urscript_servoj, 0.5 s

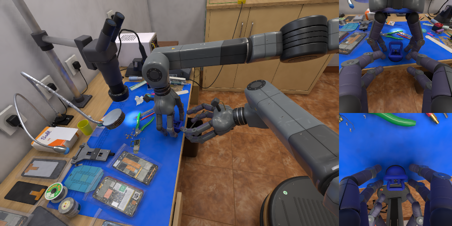R joints 75 8 -49 17 -130 94 -76, 794 -167 21, -14 2 -99, -15 -99 0, 68, tips 22 -44 176, 22 43 175, -22 44 176, -22 -43 176. L joints 81 11 -101 88 -164 67 3, 724 -155 48, 87 -14 -47, -15 -99 0, 70, tips 22 47 176, 22 -42 176, -22 -42 176, -22 42 176. Torso joints 541. Camera 678 275 547, 19 -68 -70, -98 -18 -9
servoj([1.3109, 0.1319, -0.8502, 0.3050, -2.2631, 1.6474, -1.3228]) # right
rq_move(141) # right
set_thumb([0.022, -0.044, 0.176]) # right
set_index([0.022, 0.043, 0.175]) # right
set_middle([-0.022, 0.044, 0.176]) # right
set_ring([-0.022, -0.043, 0.176]) # right
servoj([1.4092, 0.1912, -1.7707, 1.5418, -2.8646, 1.1655, 0.0595]) # left
rq_move(137) # left
set_thumb([0.022, 0.047, 0.176]) # left
set_index([0.022, -0.042, 0.176]) # left
set_middle([-0.022, -0.042, 0.176]) # left
set_ring([-0.022, 0.042, 0.176]) # left
set_torso([0.541])

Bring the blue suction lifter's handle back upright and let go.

servoj([1.3132, 0.1289, -0.8499, 0.2973, -2.2639, 1.6453, -1.3251]) # right
rq_move(179) # right
set_thumb([0.022, -0.031, 0.176]) # right
set_index([0.022, 0.031, 0.176]) # right
set_middle([-0.022, 0.031, 0.176]) # right
set_ring([-0.022, -0.031, 0.176]) # right
servoj([1.4086, 0.1927, -1.7693, 1.5431, -2.8636, 1.1643, 0.0568]) # left
rq_move(166) # left
set_thumb([0.022, 0.038, 0.176]) # left
set_index([0.022, -0.033, 0.176]) # left
set_middle([-0.022, -0.033, 0.176]) # left
set_ring([-0.022, 0.033, 0.176]) # left
